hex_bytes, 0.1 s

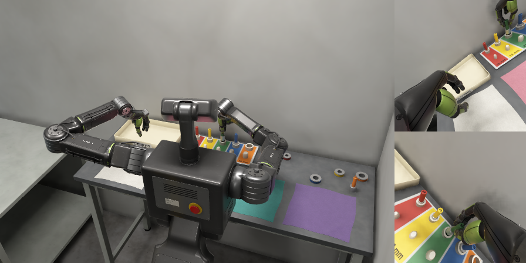R 76 1079 1552, -1 100 0, 10 0 99, 5, tips 14 36 124, 25 56 126, 6 56 125, -10 43 56, -22 42 51. L -300 1011 1471, 0 100 0, -37 0 -93, 29, tips 15 -25 125, 24 -68 125, 6 -69 126, -10 -40 66, -21 -39 60. Base. Camera 1172, -3 57 82, 100 5 0

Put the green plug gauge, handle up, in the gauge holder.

7F97F9818800800800FFF800800800800800800800800800800800800800800800800800800800800800B2D800800800800800800800800800800800800800800800800800800
